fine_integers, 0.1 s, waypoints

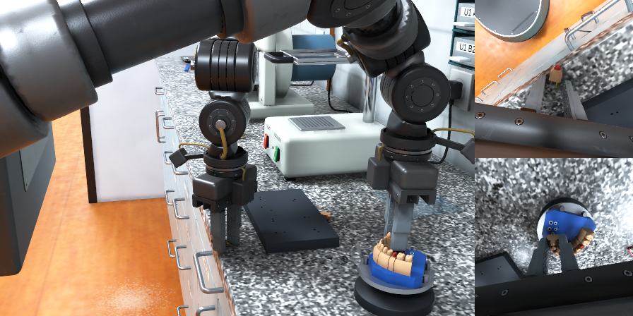R 601 -70 84, -1 1 -100, -14 -99 -1, 17. L 395 102 14, 0 0 -100, 75 66 0, 27. Camera 246 -691 429, 20 93 -32, 98 -21 0
60142,-7047,8351,-31252,2193,221,1686,39468,10152,1448,-13011,-28590,25,2683

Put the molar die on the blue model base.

60159,-7044,8230,-31308,2208,136,0,39467,10152,1493,-13009,-28594,24,0
